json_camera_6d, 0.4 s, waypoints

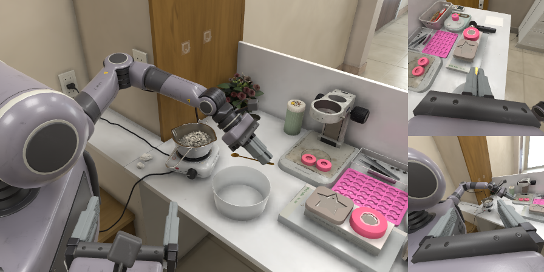R -94 102 465, 0 -52 85, 100 7 5, 94. L 165 59 934, 69 72 6, -54 58 -61, 6. Camera 802, 0 -81 -58
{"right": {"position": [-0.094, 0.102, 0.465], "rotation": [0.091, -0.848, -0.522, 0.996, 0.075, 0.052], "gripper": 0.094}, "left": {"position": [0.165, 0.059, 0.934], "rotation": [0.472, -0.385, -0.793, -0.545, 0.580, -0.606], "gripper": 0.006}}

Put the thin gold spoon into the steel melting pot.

{"right": {"position": [-0.094, 0.103, 0.465], "rotation": [0.091, -0.848, -0.522, 0.996, 0.075, 0.051], "gripper": 0.094}, "left": {"position": [0.138, 0.009, 0.999], "rotation": [0.481, -0.535, -0.694, -0.279, 0.657, -0.700], "gripper": 0.004}}
